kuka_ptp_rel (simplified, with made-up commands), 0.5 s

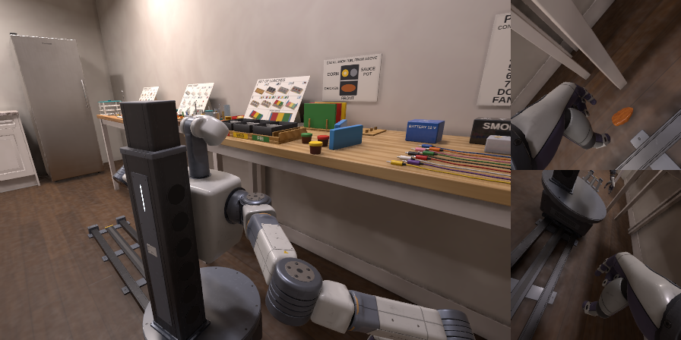R joints 91 136 -107 79 122 -97 -128, 17 -642 403, 1 0 -100, 36 93 0, 36, tips 15 11 125, 15 82 126, 6 43 74, -10 40 66, -22 39 60. L joints 88 90 -144 82 165 -21 -97, 327 580 214, -9 4 -100, -90 42 10, 43, tips 14 -7 125, 15 -86 126, 6 -43 74, -10 -40 66, -21 -39 60. Torso joints 194. Base. Camera -542 -670 1069, 77 56 -30, 58 -82 -4

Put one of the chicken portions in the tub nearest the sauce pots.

R: PTP_REL {A1 -0.09, A2 -0.01, A3 -0.01, A4 0.02, A5 0.08, A6 0.06, A7 -0.02}
R: GRIP(36.5)
L: PTP_REL {A1 2.96, A2 0.02, A3 -2.83, A4 -0.08, A5 -0.35, A6 -0.08, A7 0.31}
L: GRIP(42.5)
SET_torso({t1 -50.1})
